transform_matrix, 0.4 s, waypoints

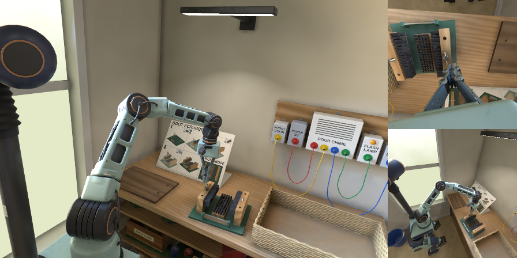R 571 -138 911, 0 0 -100, -22 98 0, 0. Base. Camera -382 -436 1481, 88 35 -32, 39 -92 8
matrix: -0.975 -0.221 0.000 0.571 -0.221 0.975 0.004 -0.138 -0.001 0.004 -1.000 0.911; gripper: 0.000
base: 0.000 0.000 0.000

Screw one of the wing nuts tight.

matrix: -0.976 -0.219 0.001 0.548 -0.219 0.976 0.004 -0.156 -0.002 0.004 -1.000 0.901; gripper: 0.022
